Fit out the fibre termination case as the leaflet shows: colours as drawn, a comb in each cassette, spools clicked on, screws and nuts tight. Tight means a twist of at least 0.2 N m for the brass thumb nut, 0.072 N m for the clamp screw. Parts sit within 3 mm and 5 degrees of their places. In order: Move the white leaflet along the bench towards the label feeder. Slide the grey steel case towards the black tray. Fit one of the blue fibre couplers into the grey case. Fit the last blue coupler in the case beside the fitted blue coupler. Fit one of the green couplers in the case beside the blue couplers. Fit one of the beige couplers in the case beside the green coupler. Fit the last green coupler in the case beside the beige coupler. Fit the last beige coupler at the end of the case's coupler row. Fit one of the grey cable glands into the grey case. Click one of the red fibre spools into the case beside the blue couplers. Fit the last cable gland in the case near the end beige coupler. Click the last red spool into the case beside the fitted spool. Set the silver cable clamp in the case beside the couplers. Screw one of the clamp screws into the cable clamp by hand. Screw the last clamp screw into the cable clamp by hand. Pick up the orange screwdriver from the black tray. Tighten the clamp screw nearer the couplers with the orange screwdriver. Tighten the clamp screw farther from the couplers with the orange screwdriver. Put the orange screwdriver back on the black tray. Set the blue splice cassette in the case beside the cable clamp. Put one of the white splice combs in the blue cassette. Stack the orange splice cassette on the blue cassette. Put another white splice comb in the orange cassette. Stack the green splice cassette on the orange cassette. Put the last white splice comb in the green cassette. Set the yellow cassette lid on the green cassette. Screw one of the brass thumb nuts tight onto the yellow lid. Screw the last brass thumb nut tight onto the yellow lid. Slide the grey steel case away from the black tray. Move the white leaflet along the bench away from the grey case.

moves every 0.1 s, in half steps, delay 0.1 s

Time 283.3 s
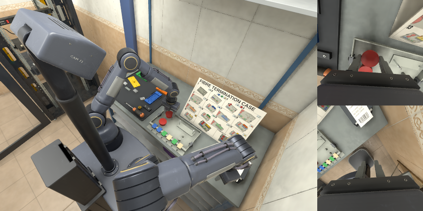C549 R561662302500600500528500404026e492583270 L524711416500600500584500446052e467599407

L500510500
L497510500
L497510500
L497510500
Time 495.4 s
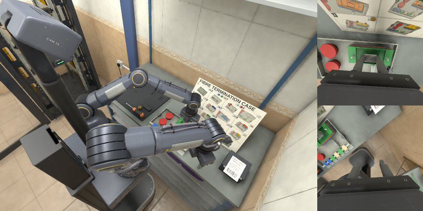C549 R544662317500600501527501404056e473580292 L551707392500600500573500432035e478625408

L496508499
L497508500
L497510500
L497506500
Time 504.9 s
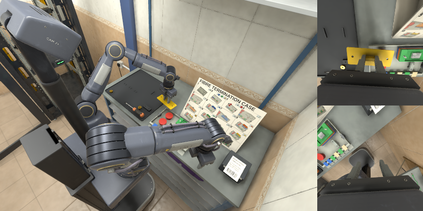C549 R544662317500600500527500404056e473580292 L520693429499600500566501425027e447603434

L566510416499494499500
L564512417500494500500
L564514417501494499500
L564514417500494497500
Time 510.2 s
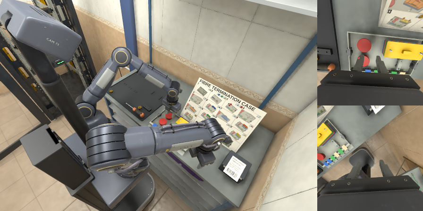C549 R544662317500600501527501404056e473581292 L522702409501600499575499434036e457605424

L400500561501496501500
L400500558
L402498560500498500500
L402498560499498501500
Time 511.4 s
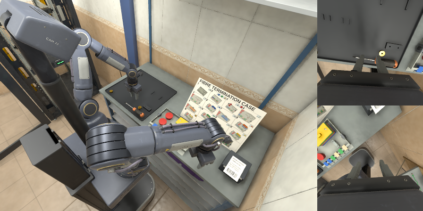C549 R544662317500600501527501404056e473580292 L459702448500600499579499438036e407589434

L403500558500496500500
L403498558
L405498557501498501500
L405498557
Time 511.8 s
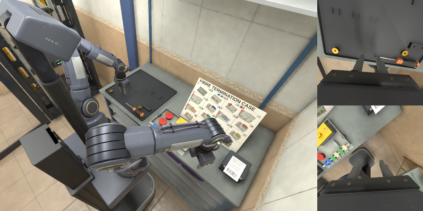C549 R544662317500600501527500404056e473580292 L438702461500600499580499440036e395587430

L405500557500498500500
L406502558500496500500
L415506553
L432520539501498501500e483514520
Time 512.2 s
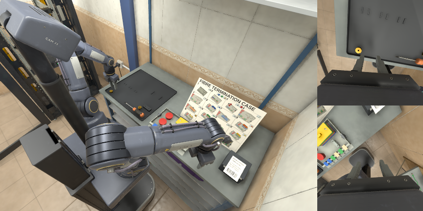C549 R544662317500600501527500404056e473580292 L418702474500600499581499442036e389587428

L457534522
L479542513
L493540504
L499524499
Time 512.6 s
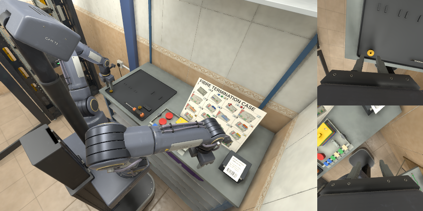C549 R544662317500600501527500404056e473580292 L409710479500600499582500442036e387591434

hold
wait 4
L501498499
hold
L501500499
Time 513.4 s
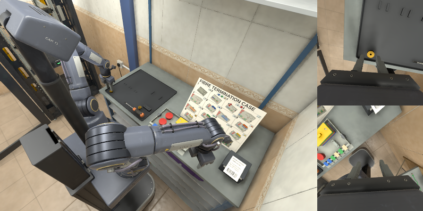C549 R544662317500600500527500404056e473580292 L409712479500600500582500442036e387592436

hold
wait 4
L501514499
L501530499
L501536499501500499500
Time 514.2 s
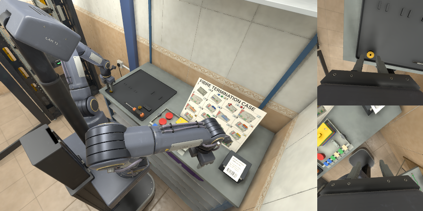C549 R544662317500600501527500404056e473580292 L410712479500600500582500442036e388593437

L501530499501500499478
L499516499
hold
hold
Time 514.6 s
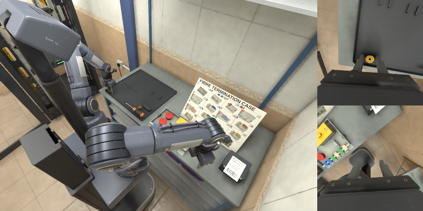C549 R544662317500600500527500404056e473580292 L410719479500600500582500442036e389596441

hold
hold
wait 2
L500472497
L501444499
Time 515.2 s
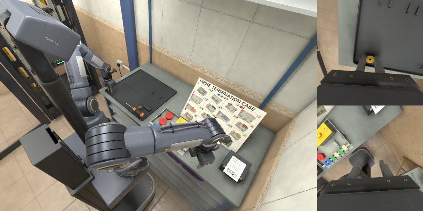C549 R544662317500600500527500404056e473580292 L410719479500600500582500442024e389596441

L510420493500498500500
L523412483500492500500
L553434465500482500500
L580468450500472500500
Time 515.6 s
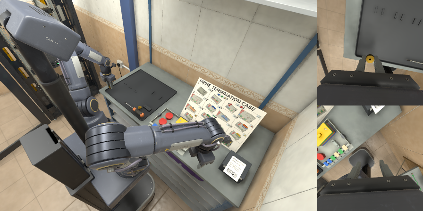C549 R544662317500600500527500404056e473580292 L413704477500600500583500444024e387588430

L595488443499468501500
L594496442500468500500
L597500442500466500500
L595500440499464499500
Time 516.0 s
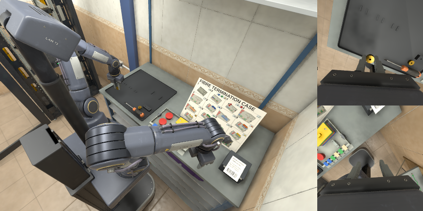C549 R544662317500600500527500404056e473580292 L431700466500600500593501464024e392586427

L594500442499466499500
L594498442501466499500
L594498442501466499500e554508515
L594500442500466500500
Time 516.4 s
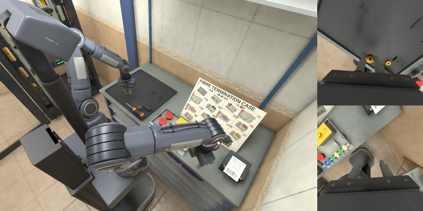C549 R544662317500600500527500404056e473580292 L453700453500600500599500489024e402587430

L594500442499466499500
L595498440499466499500
L592498443501466499500
L595498443501466499500
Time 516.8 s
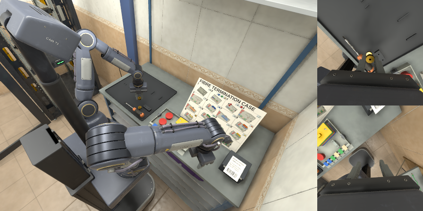C549 R544662317500600500527500404056e473580292 L473700441500600500599500514024e417589432

L592498443500466500500
L595498440499466499500
L592500443501468499500e575522477
L594500442501466499500
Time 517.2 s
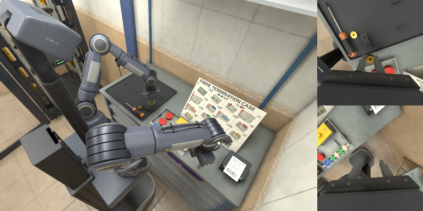C549 R544662317500600500527500404056e473580292 L494700428499600500592501539024e434592428

L591498442500466500500
L594498442499466499500
L592500443500468497500
L592498443501468499500
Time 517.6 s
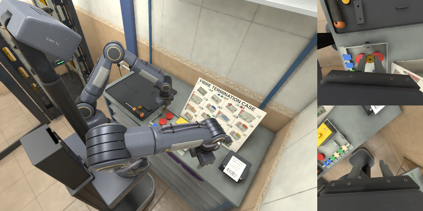C549 R544662317500600501527500404056e473580292 L515700416499600500579501561024e451598420

L591498444501468499500
L584502449500470497500
L564508460500476497500e548544469
L538512476500484500500
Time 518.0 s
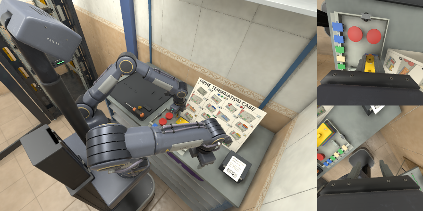C549 R544662317500600501527500404056e473580292 L536700404500600500563500578024e466607409

L516506490
L503500497
hold
hold
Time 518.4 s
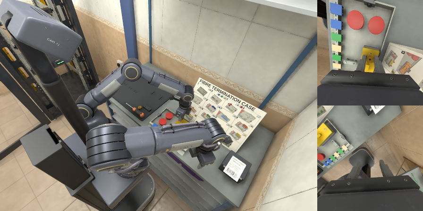C549 R544662317500600501527500404056e473581292 L541702400500600500557500582024e470611407

hold
hold
L496498501
hold
L496498501
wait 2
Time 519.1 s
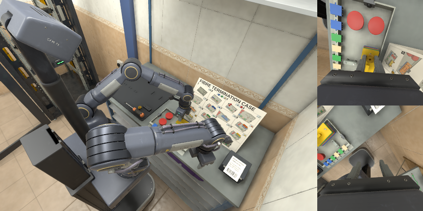C549 R544662317500600501527501404056e473581292 L541702401500600500557500582024e470611407

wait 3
L497500500
L497504500501500499500
L496508501
L496508501
L497508500499500499500
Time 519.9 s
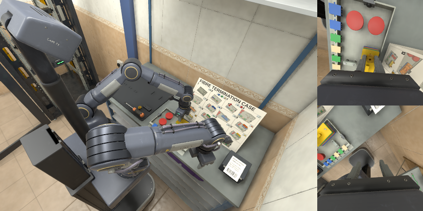C549 R544662317500600501527501404056e473581292 L541703401500600501557500582024e470611407

L497508500
L497508500
L499506501
L499504501
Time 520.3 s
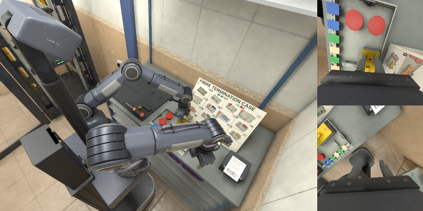C549 R544662317500600501527501404056e473581292 L541705401500600500557500582024e471612408

hold
L497498500
hold
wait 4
L499498501500546500500
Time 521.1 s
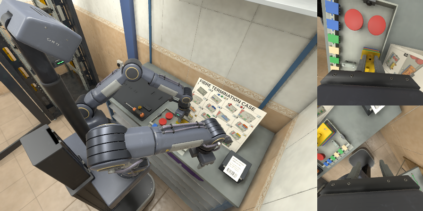C549 R544662317500600501527501404056e473581292 L541706401501600500557500582023e471612408

L499498501500592500500
L499498501500610500500
L499498501500612500500
L499498501500612500500e498516533
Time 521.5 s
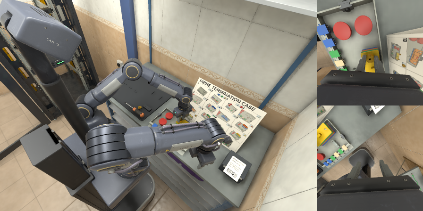C549 R544662317500600501527501404056e473581292 L541706401500600500591500541023e471614411

L499498501500612500500
L499498501500612500500
L499498501500610500500
L499498501500610500500
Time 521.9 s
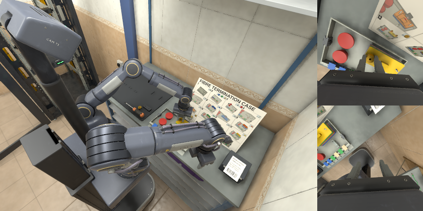C549 R544662317500600501527501404056e473581292 L541706401500600500591500459023e470617417

L499498501500612500500
L499498501500612500500e500522528
L499498501500612500500
L499498501500610500500
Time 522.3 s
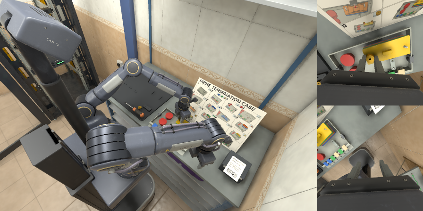C549 R544662317500600501527501404056e473581292 L540706401500600500531500405023e470620422

L499498501500610500500
L499498501500612500500
L499498501500612500500e503524520
L499500501500612500500
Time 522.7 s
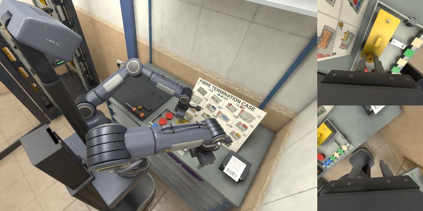C549 R544662317500600501527501404056e473581292 L541706401501600500451501413023e470624426

L499500501500612500500
L499500501500612500500
L499500501500610500500
L499500501500610500500e504524513
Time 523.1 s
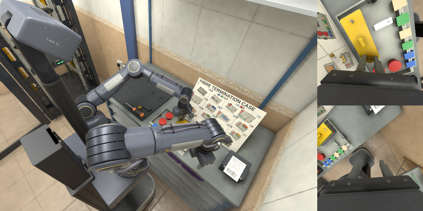C549 R544662317500600501527501404056e473581292 L541706401501600500402501478023e470628430

L497500500500612500500
L497500500500612500500
L497500500500604500511
L497500500500566500500
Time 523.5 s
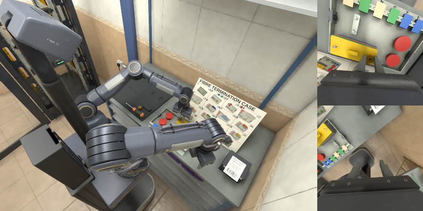C549 R544662317500600501527501404056e473581292 L541706401501600500412501548023e470632433

L497500500501524501500
L497498500500504500500
hold
L497498500500500500500
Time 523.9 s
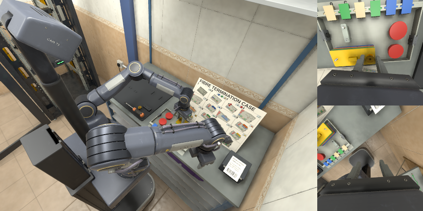C549 R544662317500600501527501404056e473581292 L541706401501600500438500579034e471633433

L497498500500494500500e501506501
L497498500500456500500e501500499
L497498500500416500500
L499498499500396500500
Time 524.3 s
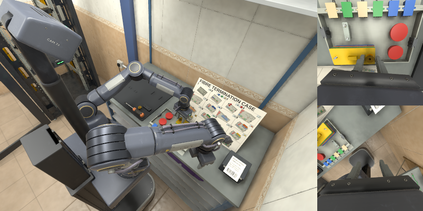C549 R544662317500600501527501404056e473581292 L541706401500600500429500570034e470633433

L497498500500392500500e500486492
L497498500501392499500
L496498499501390499500
L496498499500394500500
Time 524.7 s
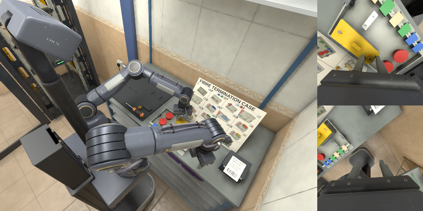C549 R544662317500600501527501404056e473580292 L541706401501600500400501498034e470629431

L497498500500392500500e500488489
L497498500500392500500
L497498500500392500500
L497498500500392500500
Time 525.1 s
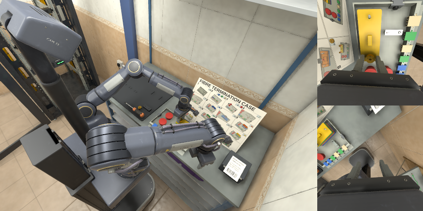C549 R544662317500600501527501404056e473580292 L541706401500600500432500426034e470625428

L499498499500394500500
L497498500500392500500e502488484
L497498500501394499500
L497498500501392499500
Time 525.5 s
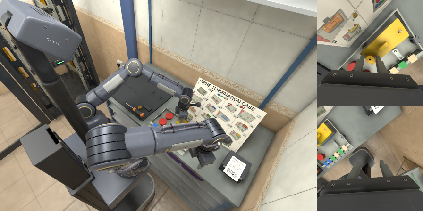C549 R544662317500600501527501404056e473581292 L541706401500600500506500400034e470622424

L499498499500392500500
L497500500499394499500
L497498500500394500500e500488483
L497496500500392500500
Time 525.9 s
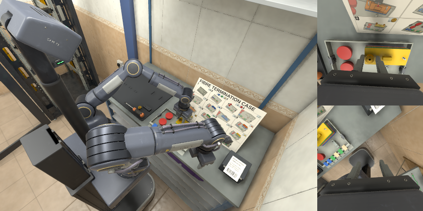C549 R544662317500600501527501404056e473581292 L541706401500600500577500436034e470618419

L497498500500392500500
L497498500501392499500
L497500500501394499500
L497498500500394500500e500492477
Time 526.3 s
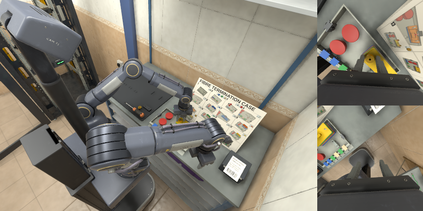C549 R544662317500600501527500404056e473580292 L541706401500600500599500512034e471615414

L497498500500394500500
L499498501501392499500
L499498499501402499500
L497498500500438500500
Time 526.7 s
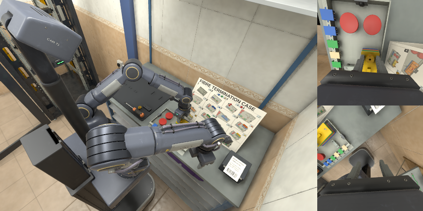C549 R544662317500600501527500404056e473581292 L541706401500600500560500580034e471613407

L497498500500478500480
L497498500
hold
L497498500500502500500
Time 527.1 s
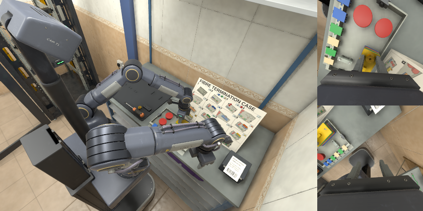C549 R544662317500600501527501404056e473581292 L541706401500600500536500593032e471612405

hold
hold
hold
hold
L497498500500546500500
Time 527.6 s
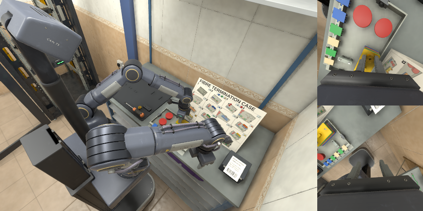C549 R544662317500600501527501404056e473581292 L541706401500600500537500593025e471612405

L497498500500590500500e498510533
L499498501499606499500
L499498501499606499500
L499498501500606500500
